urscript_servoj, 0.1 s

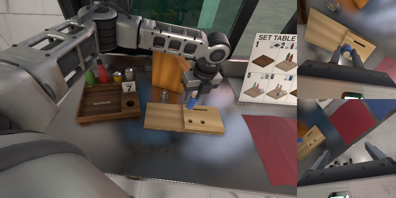R joints 131 72 -112 139 -93 82 -114, 365 -248 255, 43 0 -90, 0 -100 0, 110. L joints 92 23 -99 88 86 -83 107, 486 84 115, 7 6 -100, 66 -75 0, 33. Torso joints 475. Base. Head 32 47. Camera 107 42 478, 58 37 -73, 54 -84 0
servoj([2.2815, 1.2593, -1.9511, 2.4292, -1.6179, 1.4272, -1.9865]) # right
rq_move(0) # right
servoj([1.6005, 0.4036, -1.7311, 1.5390, 1.5096, -1.4476, 1.8595]) # left
rq_move(179) # left
set_torso([0.475])
set_base([0.000, 0.000, 0.0000])
set_head([0.5649, 0.8198])

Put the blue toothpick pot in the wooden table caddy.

servoj([2.2915, 1.2580, -1.9438, 2.4248, -1.6031, 1.4354, -1.9908]) # right
servoj([1.6290, 0.5808, -1.7566, 1.7093, 1.5077, -1.4386, 1.8510]) # left
rq_move(193) # left
set_torso([0.470])
set_base([0.000, 0.000, 0.0002])
set_head([0.5621, 0.8185])
